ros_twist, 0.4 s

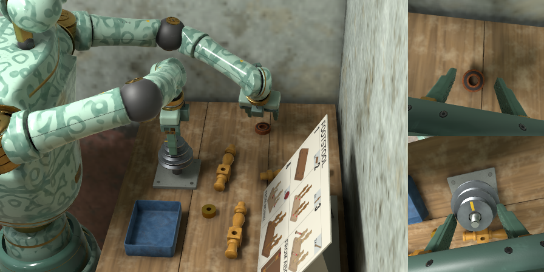R 402 103 879, 0 0 -100, 0 100 0, 70. L 634 312 820, 8 49 -87, 98 -17 -1, 66. Base. Camera 659 -1313 1992, -10 79 -61, 100 8 -5

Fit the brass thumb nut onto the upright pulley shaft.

right_twist: {linear: {x: 0.035, y: -0.054, z: 0.112}, angular: {x: 0.00, y: 0.00, z: 0.00}}
right_gripper: {position: 0.056}
left_twist: {linear: {x: 0.000, y: 0.000, z: 0.000}, angular: {x: 0.00, y: 0.00, z: 0.00}}
left_gripper: {position: 0.066}
cmd_vel: {linear: {x: 0.000, y: 0.000}, angular: {z: 0.000}}
